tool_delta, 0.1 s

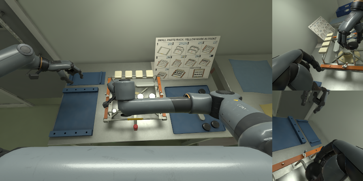R -109 577 305, 1 100 0, -53 0 85, 40, tips 17 15 124, 26 72 125, 6 71 125, -13 41 58. L -322 523 376, 23 97 -12, -76 11 -64, 24, tips 17 -18 124, 26 -74 125, 6 -44 75, -13 -40 66. Base. Head 0 60. Camera 753, 0 87 50, 100 0 0

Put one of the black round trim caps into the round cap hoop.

R499499500499500500485t501508499i500497499m500497499r500500500 L501499500t500501500i500500500m500500500r500499500 B500500500 E500500
